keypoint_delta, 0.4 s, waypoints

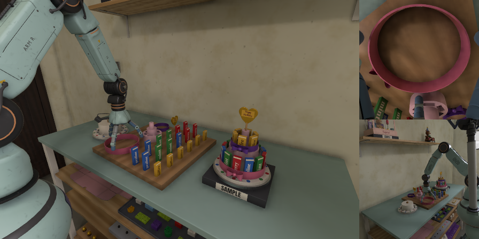R -274 378 763, 0 100 -1, 11 1 99, 142, tips 0 -91 141, 79 46 141, -79 46 141. Base. Camera 1286, 0 34 94, 100 0 0

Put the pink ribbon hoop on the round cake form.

R500509500500501501500499501t500506504i493496505m507497505
